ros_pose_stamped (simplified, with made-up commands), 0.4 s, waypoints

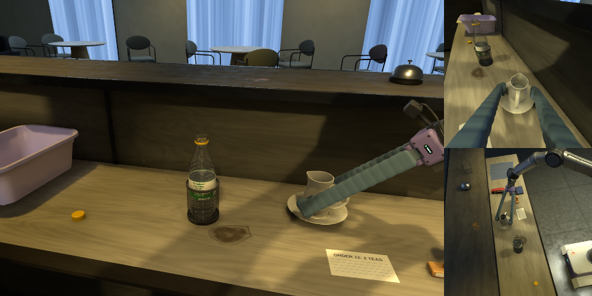R 909 -283 800, 36 61 -71, 86 -50 0, 98. Camera 185 -188 1219, 90 20 -39, 22 -98 1
pose: {position: {x: 0.9093, y: -0.2833, z: 0.8000}, orientation: {x: -0.801, y: -0.461, z: -0.332, w: 0.190}}
gripper: {position: 0.0984}

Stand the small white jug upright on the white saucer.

pose: {position: {x: 0.8904, y: -0.3145, z: 0.8461}, orientation: {x: -0.801, y: -0.461, z: -0.332, w: 0.190}}
gripper: {position: 0.1054}
